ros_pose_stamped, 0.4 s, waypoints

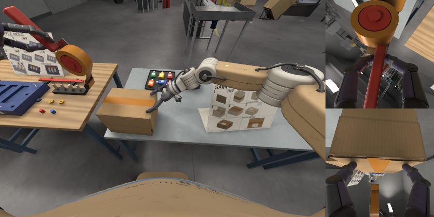R 467 66 212, 8 74 -66, -99 10 0, 103, tips 0 -60 146, 0 60 147. L 521 420 471, 69 -49 -53, 8 78 -62, 15, tips 0 16 146, 0 -16 146. Base. Head 0 52. Camera 93 3 636, 61 0 -79, 0 -100 0
right_pose: {position: {x: 0.4674, y: 0.0664, z: 0.2121}, orientation: {x: -0.610, y: 0.678, z: 0.275, w: 0.304}}
right_gripper: {position: 0.1034}
right_thumb: {thumb_x: 0.0000, thumb_y: -0.0603, thumb_z: 0.1459}
right_index: {index_x: 0.0000, index_y: 0.0596, index_z: 0.1466}
left_pose: {position: {x: 0.5214, y: 0.4195, z: 0.4705}, orientation: {x: -0.087, y: 0.869, z: -0.319, w: 0.368}}
left_gripper: {position: 0.0155}
left_thumb: {thumb_x: 0.0000, thumb_y: 0.0163, thumb_z: 0.1455}
left_index: {index_x: 0.0000, index_y: -0.0158, index_z: 0.1462}
base: {forward: 0.0000, left: 0.0000, turn_left: 0.000}
head: {pan: -0.001, tilt: 0.908}

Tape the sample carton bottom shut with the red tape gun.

right_pose: {position: {x: 0.4673, y: 0.0667, z: 0.2392}, orientation: {x: -0.608, y: 0.681, z: 0.272, w: 0.304}}
right_gripper: {position: 0.1043}
right_thumb: {thumb_x: 0.0000, thumb_y: -0.0601, thumb_z: 0.1461}
right_index: {index_x: 0.0000, index_y: 0.0594, index_z: 0.1469}
left_pose: {position: {x: 0.5553, y: 0.3093, z: 0.4808}, orientation: {x: -0.044, y: 0.891, z: -0.286, w: 0.350}}
left_gripper: {position: 0.0006}
left_thumb: {thumb_x: 0.0000, thumb_y: -0.0111, thumb_z: 0.1316}
left_index: {index_x: 0.0000, index_y: 0.0272, index_z: 0.1140}
base: {forward: 0.0001, left: 0.0001, turn_left: 0.000}
head: {pan: -0.004, tilt: 0.909}
